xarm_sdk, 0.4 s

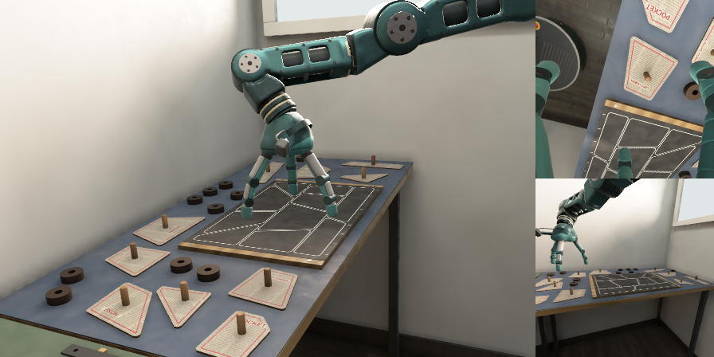R 450 393 1003, 0 0 -100, 100 0 0, 148, tips 0 -84 153, 73 42 153, -73 42 153. Base. Camera -31 1090 1287, 58 -77 -27, -81 -59 -6
arm.set_servo_cartesian([450.3, 393.2, 1003.1, 179.8, 0.0, 90.0])
arm.set_gripper_position(850)
arm.move_thumb(0.0, -84.2, 152.5)
arm.move_index(72.7, 42.0, 152.6)
arm.move_middle(-72.7, 42.0, 152.6)
base.move(0.0, 0.0, 0.0)

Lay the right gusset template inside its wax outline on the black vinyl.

arm.set_servo_cartesian([452.4, 393.5, 1002.0, 180.0, 0.0, 90.0])
base.move(121.9, 5.6, 5.6)
